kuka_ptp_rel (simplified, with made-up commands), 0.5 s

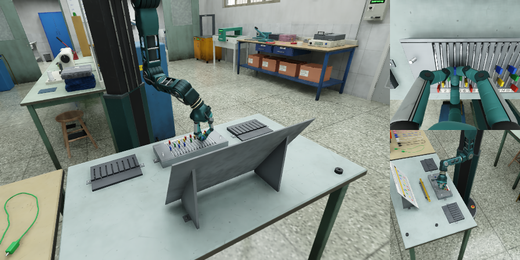R joints 37 -13 106 31 -67 126, 329 -120 873, 0 -1 -100, -98 -20 0, 2, tips 0 -10 152, 8 5 152, -7 4 152. Torso joints 828. Base. Camera 568 -937 1375, -28 83 -48, 96 28 -6

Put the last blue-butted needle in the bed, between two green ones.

PTP_REL {A1 0.01, A2 0.03, A3 -0.28, A4 0.06, A5 0.21, A6 -0.14}
GRIP(6.3)
SET_thumb({thumb_x -1.0, thumb_y -10.9, thumb_z 4.3})
SET_index({index_x 10.9, index_y 10.0, index_z 6.1})
SET_middle({middle_x -5.4, middle_y 4.3, middle_z 2.5})
